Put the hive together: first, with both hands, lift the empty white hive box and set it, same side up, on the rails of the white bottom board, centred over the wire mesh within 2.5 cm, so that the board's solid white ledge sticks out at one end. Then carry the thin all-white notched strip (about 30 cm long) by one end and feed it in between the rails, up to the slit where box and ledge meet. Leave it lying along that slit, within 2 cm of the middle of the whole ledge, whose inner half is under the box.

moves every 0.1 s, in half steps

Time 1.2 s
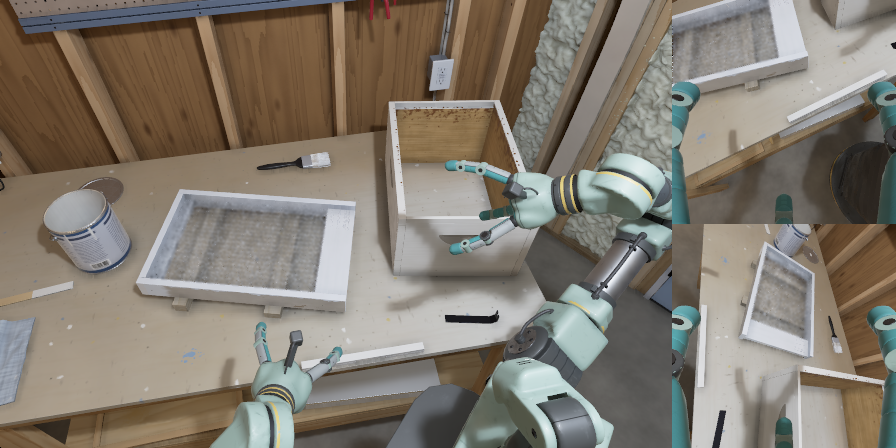C549 R553646385424555535533486593142t500418647i571541647m429541647e647656392 L475693338505568573598482510142t500582647i571459647m429459647e429684250

R501498496 L501498496
R501492496 L501492496
R501478496e498480500 L501478496e500482500
R501458496e498462498 L500458498e500464500
R501440496e499444496 L500440498e500448502
R501440496e500442498 L501440496e500446502
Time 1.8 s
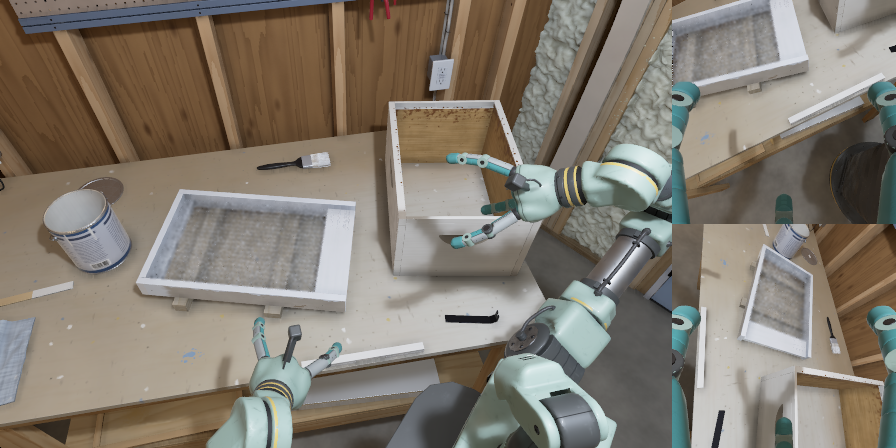C549 R553641385424555535533486593142t500418647i571541647m429541647e647651391 L475687338505568573598482510142t500582647i571459647m429459647e429679250

R501442496e500444500 L501442496e500448500
R501446496e500448502 L501446496e500450500
R501452496e499452506 L501452496e500454498
R501464496e498462510 L501466496e498464498
hold
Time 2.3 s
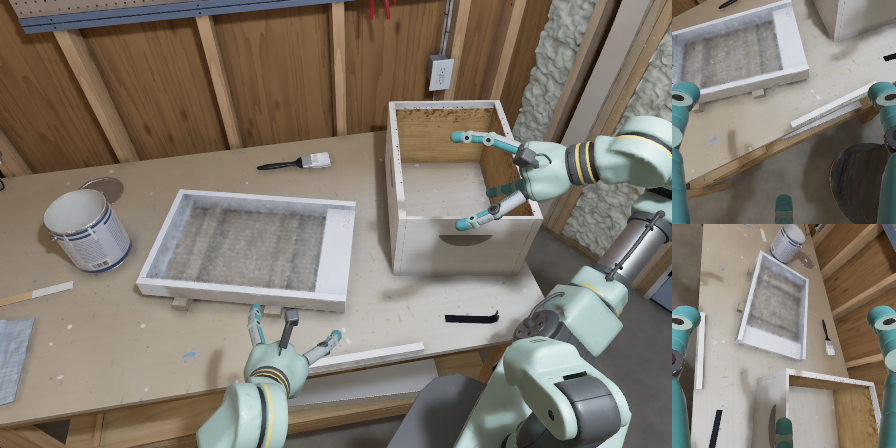C549 R553630385424555535533486593142t500418647i571541647m429541647e647640391 L475676338505568573598482510142t500582647i571459647m429459647e429668250

hold
hold
hold
hold
hold
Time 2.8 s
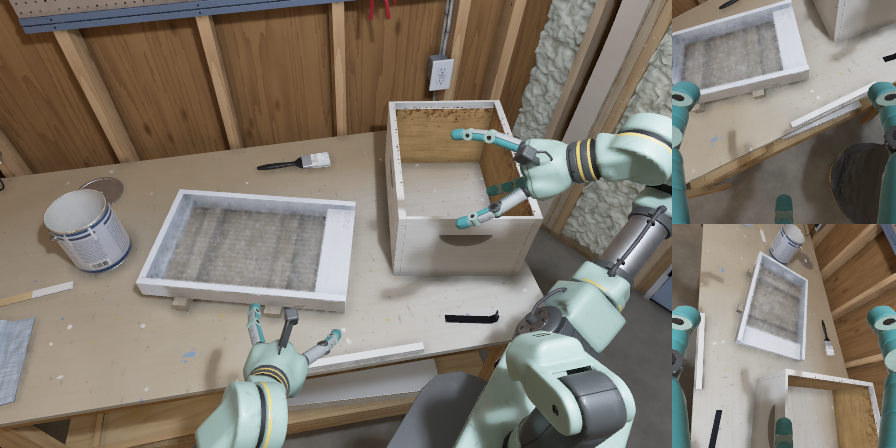C549 R553630385424555535533486593142t500418647i571541647m429541647e647639392 L475676338505569573598482510142t500582647i571459647m429459647e429667250

R513490509491504504500t500503500i497498500m503499500 L501500515503508505500t500497500i497502500m503502500
R524486521478510508500t500512500i490494500m510494500 L500506533504514509500t500488500i490506500m510506500
R541480539461516513500i490494500m510494500 L501514549506522513500t500488500i490506500m510506500
R554478549446520516500t500510499i491495499m509495499 L500516555505524515500t500490500i490505500m510505500
R564476557433522520500t500507499i491495499m509495499 L501518557505524517500t500493500i490505500m510505500
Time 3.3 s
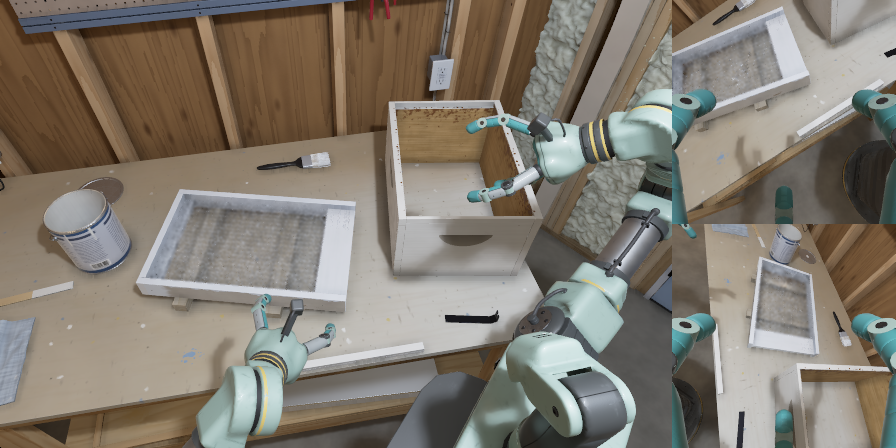C549 R560627391422556529541510591121t500431646i559534647m441534647e647645395 L475678346509567574599489498121t500569647i559466647m441466647e429670254

R570478558422522524500t500506500i490495500m510494500 L501520555507524518500t500494500i490506500m510506500
R569478556415520528500t500506500i489494500m510494500 L502522553506524520500t500495500i491506500m509506500
R566476547410516533500t500506500i489494500m511494500 L502524553508524520500t500494500i492505500m508505500
R559474540411512538500t500507500i496497500m504497500 L502522553508524520500t500493500i496502500m504502500
R555470533411510540500t500508500i496497500m504497500 L504524552510522520500t500492500i496502500m504502500
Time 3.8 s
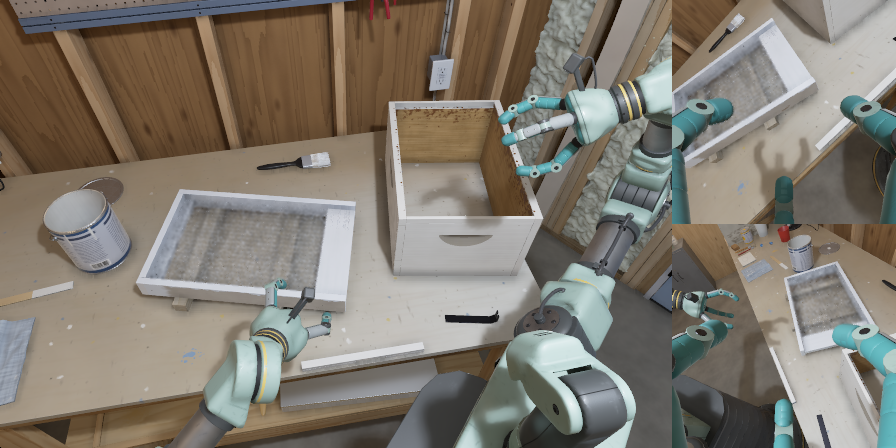C549 R573622402412547505540569560094t500441646i546527647m454527647e642660404 L476683358513565575598503480097t500559647i548472647m452472647e430673261

R550468526412504542500t500508500m502498500 L504524552510522520500t500500499i499501500m501501500
R549468520414500544500t500499500i495497500m505497500 L504526552510522520500t500496500i489506499m511506499
R550470514416494547500t500508500i483491498m517491498e424570546 L504526552510522520500t500499500i499500500m501500500
R553472510417486547500t500503500i499500500m501500500 L506526552512522521500i498501500m502501500
R556476507418478545500t500504500i503502500 L507526550512522521500t500497500i504498500m496498500
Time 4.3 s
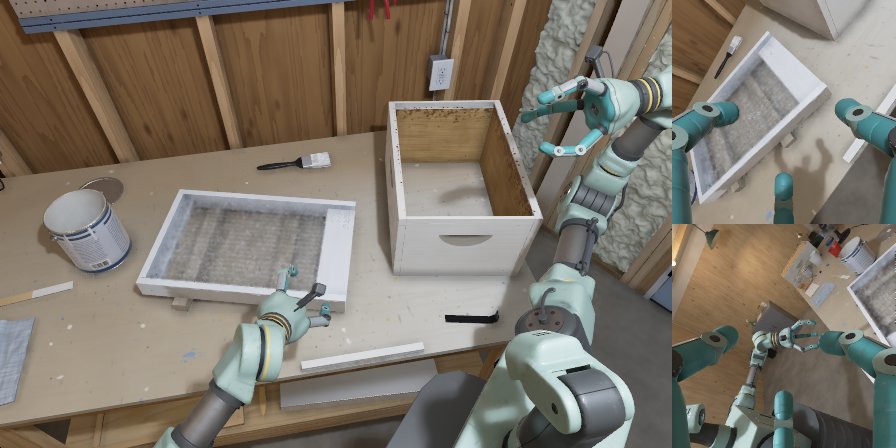C549 R583615406402512483511599507075t500450646i537522646m463522646e627675414 L477690370516561577592519466088t500555647i543475647m457475647e431678268

R558482505420468544500 L507524550514520521500
R558490503423458540500 L506522552514520523500t500498500
R558496503426450536500 L506524552514518521500
R558504503431440531500e381534528 L506524552512518521500
R559510501437432529500 L506526552512518521500
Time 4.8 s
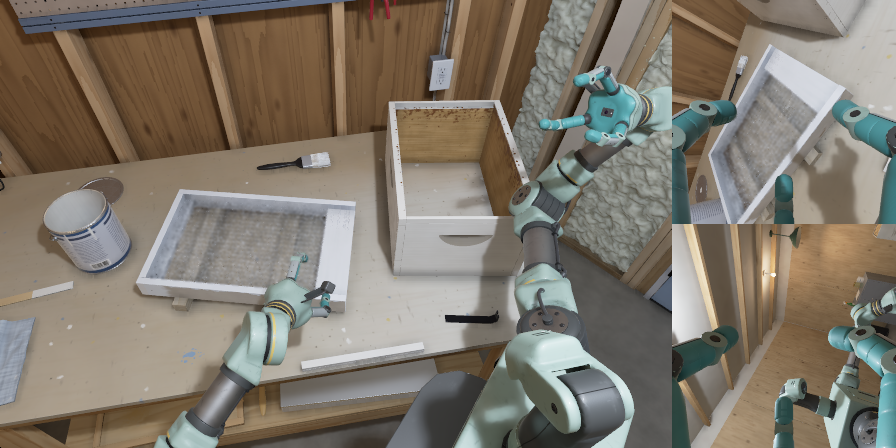C549 R596613407415469457491588453084t500449647i543525646m457525646e606685422 L478695382518557580582536456089t500553647i545474646m455474646e434682275

R557518501446422524500 L506524552514518523500
R553522502455416520500 L506526552514518523500
R550528504469408514500e375490506 L507526550514516523500
R548532503480406510500e374476500 L509526551512516521500
R546536507493402505500e381464495 L509524551514516523500
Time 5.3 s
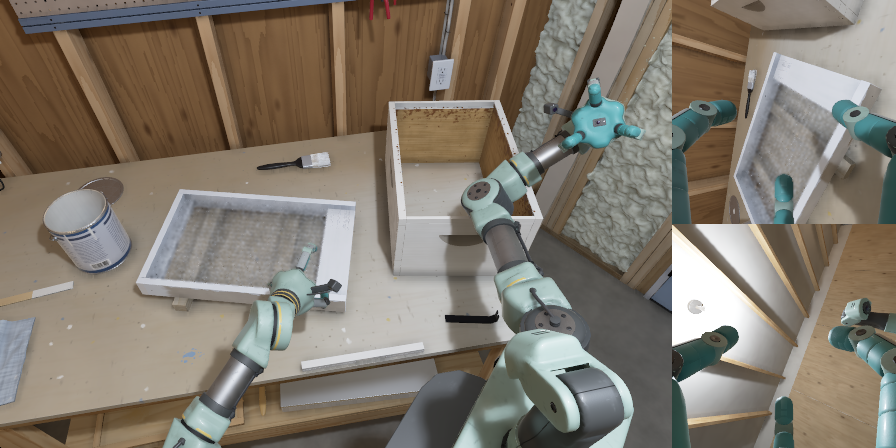C549 R608618408457444429518572433084t500449647i543525646m457525646e580685424 L479701393520552583569553450089t500553647i545474646m455474646e437686282

R541538508504402503500e390458491 L510526551512516523500
R538542514516404499500e401450487 L510526551514516523500
R537544517529406499500e406442482 L511526549512516523500
R536546523541412498500e422434481 L513526549514518523500
R535546531549416497500e433426479 L513526549514516523500
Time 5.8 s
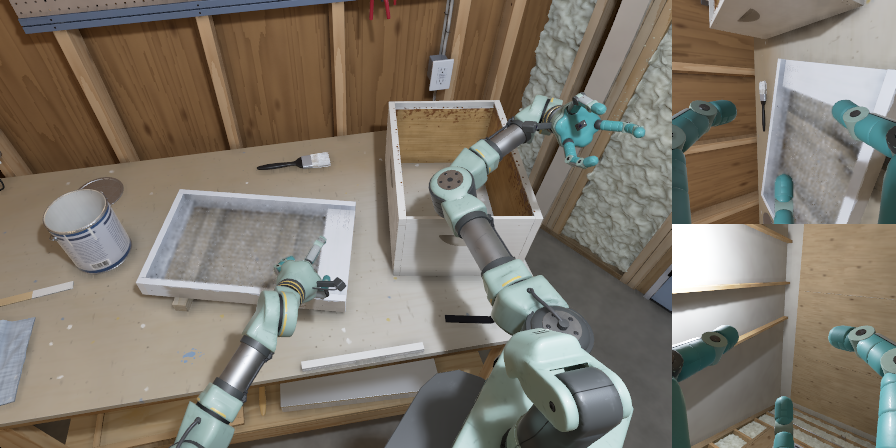C549 R618628412513458410554579471084t500449647i543525646m457525646e559673422 L482707405522548585552568448089t500553647i545474646m455474646e441689289

R531548539560422497500 L513528549514516523500
R529548548565426498500 L513526549513514525500
R529552561573434502500 L513528549513514525500
R529554571578440505500e487426483 L513526549515514525500
R527558583582446510500e497430485 L513526549515512525500
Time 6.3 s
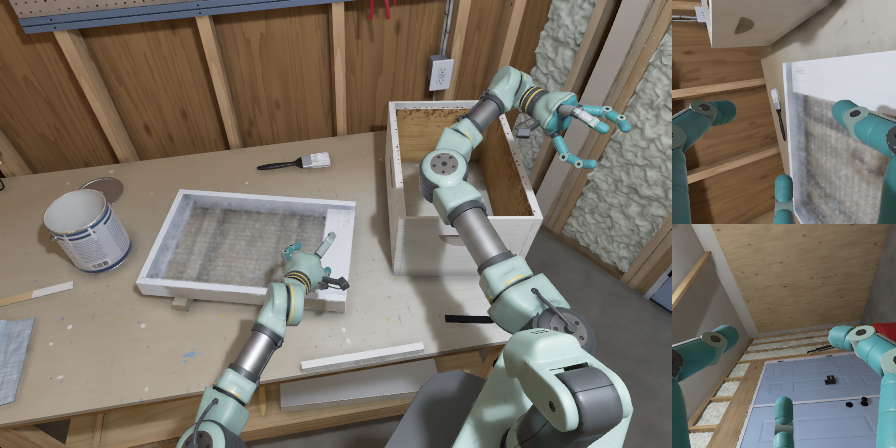C549 R625641424557501418553576538084t500449647i543525646m457525646e551658418 L484713416523543587534580451089t500553647i545474646m455474646e446691297

R524564594585452512500e507434487 L513526549517510526500
R520570606588458517500e518446493 L515526550518508524500
R518578616590466521500e529454497 L513526549518508524500
R515586621588472527500 L513528549517508526500
R509592624586480531500 L515528550517506526500e543510543
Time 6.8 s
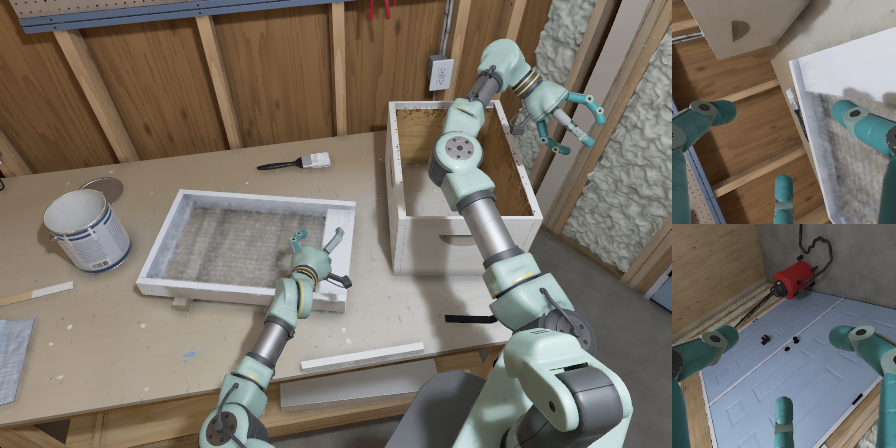C549 R630659449571552453528540587084t500449647i543525646m457525646e555646416 L486719428522536591515590460089t500553647i545474646m455474646e454695305

R501596622583488534500 L517528548519506528500
R493600621580494538500 L518528546519506528500
R483604617579502542500 L519526540519506526500
R476604613579508544500e528514512 L518524532516504523500
R469600606578518548500 L515514519511502516500
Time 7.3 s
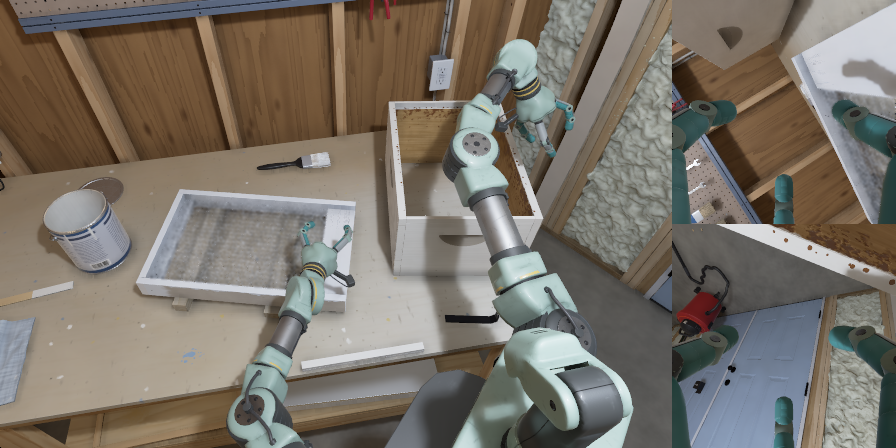C549 R626681476553585494524492597084t500449647i543525646m457525646e562646419 L490725438520528594497596472089t500553647i545474646m455474646e463699312

R466592599576524547500
R469576586567528546500
R472558570556526539500
R480540551543522533500
R487526534532518525500
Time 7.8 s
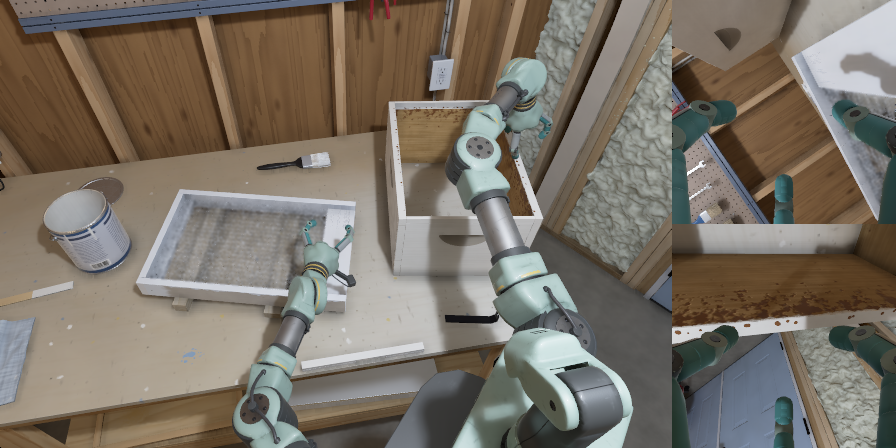C549 R619696494528593525547464581084t500449647i543525646m457525646e565650420 L490725439519527594494596473089t500553647i545474646m455474646e465701313

R495514517
R499504504
hold
R501496494502500500500
hold
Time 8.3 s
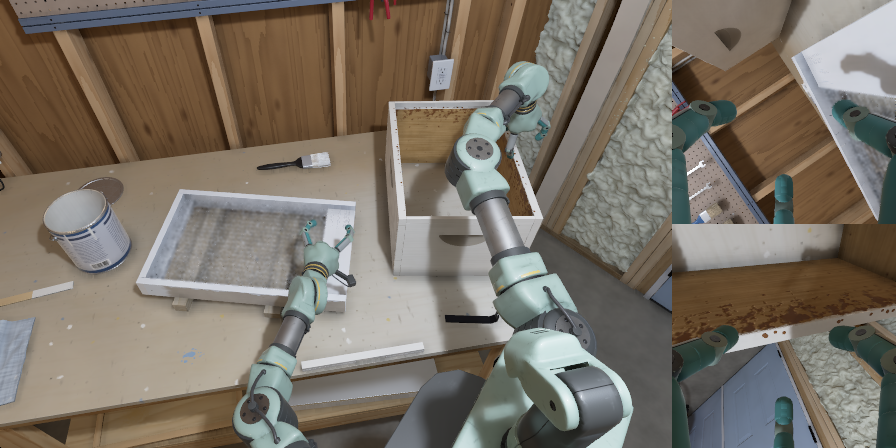C549 R619697496525592529551462577084t500449647i543525646m457525646e565651421 L490725439519527594494596473089t500553647i545474646m455474646e465701313

hold
L503498494
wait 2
R502496492 L504496491
R502494490 L504494489
hold
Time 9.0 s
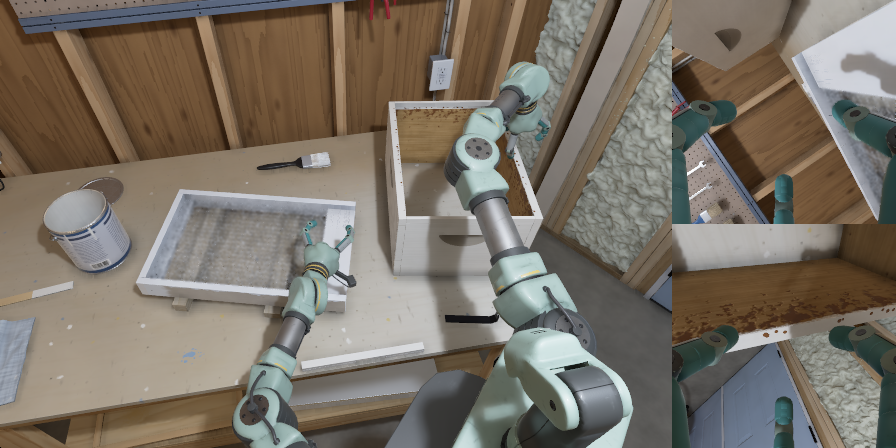C549 R619697496525592529551462577084t500449647i543525646m457525646e564651420 L490725438519527594494596473089t500553647i545474646m455474646e464702313

hold
L503496494
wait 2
R501516496 L505500497500508500500
R501540494 L501502496500512500500
R499570494e490542508 L498500498500516500500
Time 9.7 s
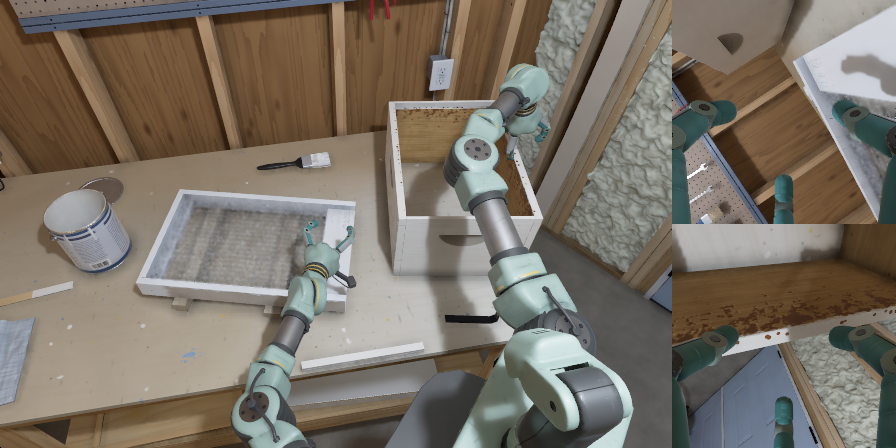C549 R619699496525592529551462577084t500449647i543525646m457525646e564652421 L491726438522528594494596473089t500553647i545474646m455474646e464698314

R499590494 L493500497500514500500
R499600496 L494496497
R501602494
R503590493
R507572493
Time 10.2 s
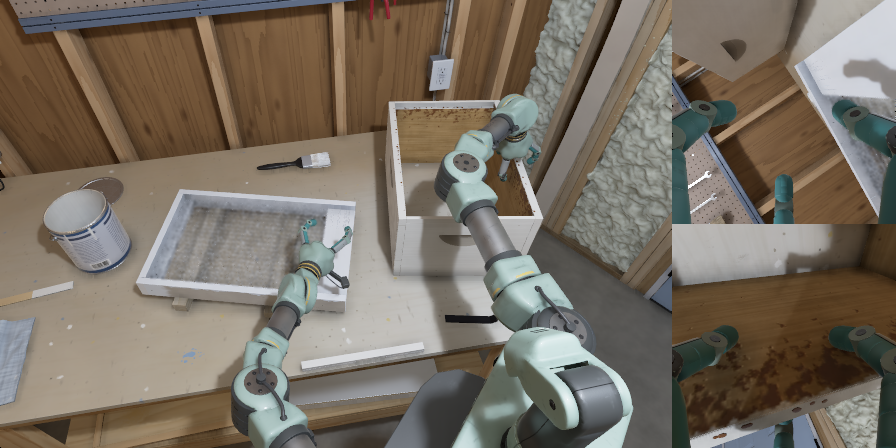C549 R619719495525592529551462577084t500449647i543525646m457525646e561664422 L489726439528528592492596474089t500553647i545474646m455474646e464687317

R509554494
R511542494
R509526496
L503496493
hold
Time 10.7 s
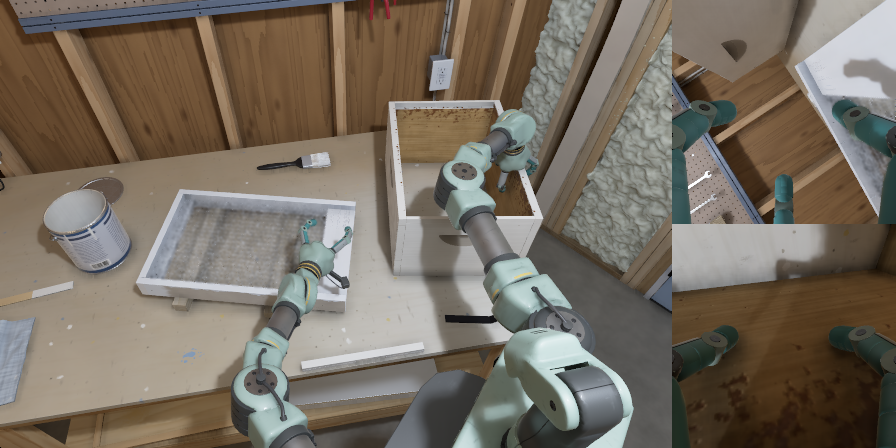C549 R620728495525592529551462577084t500449647i543525646m457525646e562669422 L490726439528528592492596474089t500553647i545474646m455474646e464687317

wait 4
L503496493
hold
hold
hold
Rt500511500i491495500m509495500
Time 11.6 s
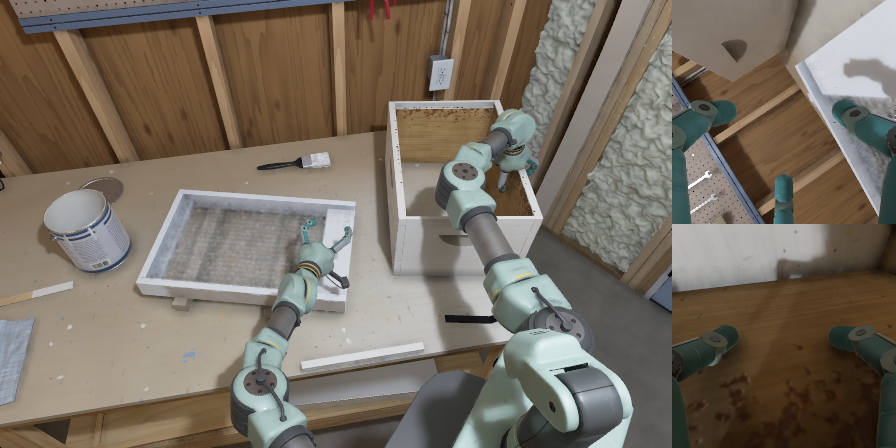C549 R620728495525592529551462577084t500449647i543525646m457525647e562670423 L490726439528528592492596474089t500553647i545474646m455474646e464686318

Rt500517501i489494501m508495502
Rt500517501i490494501m512493500
Rt500516500i490494501m515491497
Rt500518498i490494500m515491496
Rt500520496i489494499m515492495
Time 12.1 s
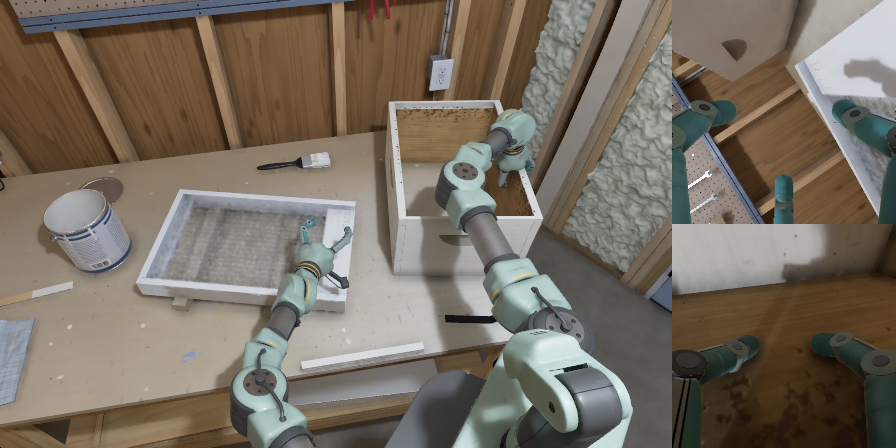C549 R619728495524593529551463577045t500469648i529516648m476514644e562669423 L489726438528528592492596474089t500553647i545474646m455474646e464686317

Rt500522493i488494498m514492494
Rt500523491i487494497m514492493
Rt500519491i487495496m513492492
R515498497t500513493m513493492 L507496493
R515498497t500492502i504504501m512493491
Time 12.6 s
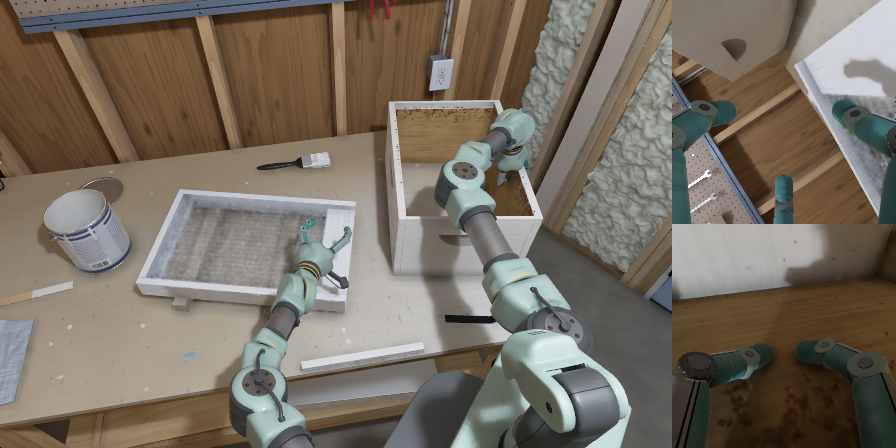C549 R618728495523593529552464578019t500480645i519509645m491505637e563669423 L489726439528528592492596474089t500553647i545474646m455474646e464686317

Rt500485503i508508502m512493491
Rt500481503i510511502m512494491
Rt500484502i509513501m511495491
R503488496503500494500t500494501i502512501
R491472496502500490500t500508499i493509500m509496492 L503496493
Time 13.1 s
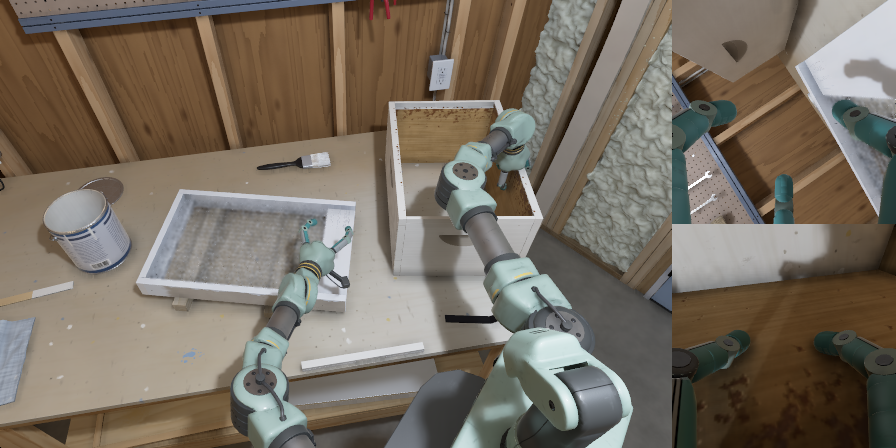C549 R620728495526593528551463577040t500459649i533519648m496502634e562670423 L490726439528528592492596474089t500553647i545474646m455474646e464687317

R476450497503500482500e456492485 L505498495
R458424496503500474500t500518497 L511498496
R444402495504498470500t500522494i494505499m512497490 L513500496
R432384491503500466500t500522493 L515500497
R428388492501500465500t500523491i497503499 L522504502
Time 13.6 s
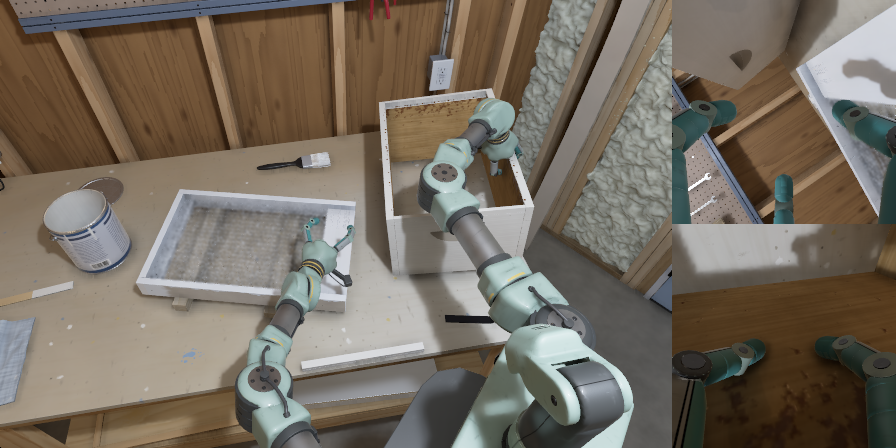C549 R611715496539587529544455577032t500474647i530522648m492503637e551667419 L491727440528528592492596474089t500553647i545474646m455474646e465687318

R428396494501500464500t500521491i497501500 L531506510
R432410495501500465500i495501500 L536506515
R436420496501500465500 L540506516
R445432491500498469500 L538506505
R458446484501496476500 L533504488500502500500
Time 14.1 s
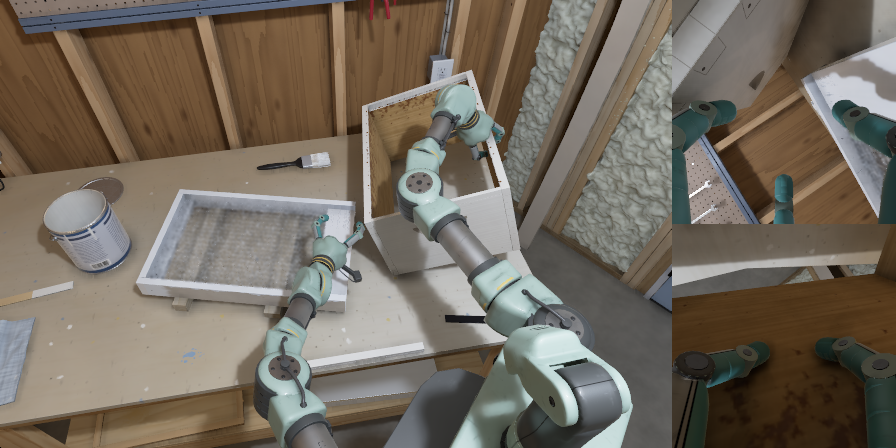C549 R598700496556578528534447578030t500478646i529523649m491504638e540667414 L498729445528528592492596474089t500553647i545474646m455474646e473688323

R475462473501494484500 L527504465500506500500
R490474459502492490500 L526498442500510500500
R498478447502488492500e455502471 L534494421502512500500i505499500
R500480435501486494500e452504466 L539490406502516500500i508498500
R500480429503484493500t500488503i496501500e446500461 L541488394502518500500i511496500e442532440
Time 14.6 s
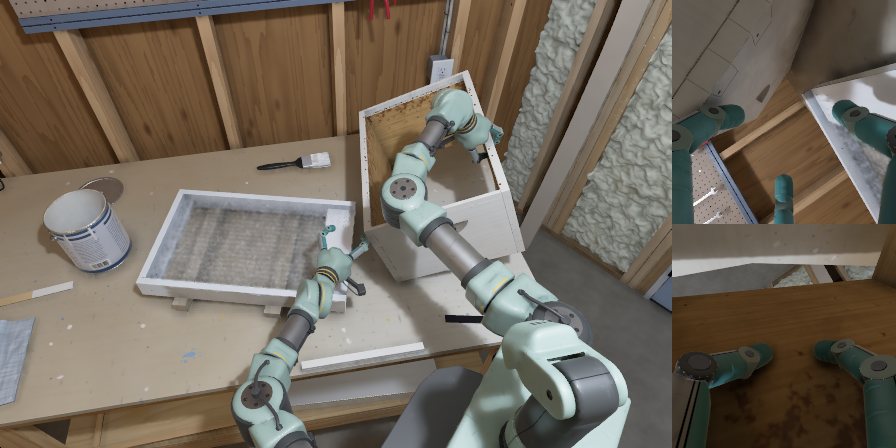C549 R596698489556576532528447580028t500480645i526523648m491506638e531666408 L502730434534528590490596474084t500553647i540478647m455474646e464696315

R498484426503484493500t500482503i494503499e447500459 L542490390502520500500i512495500e446516445
R498486428501484494500t500479503i493504499e449494458 L544492390502520500500i512493499e450510445
R495488430501484496500t500482502i492506499m514495489e453492458 L547492395502520500500i512493499e455504448
R495488430501484496500t500499500i490506498e455490457 L547494395502520498500i513491499
R496488428501484496500t500511499e459484457 L549494395500520498500i513491498
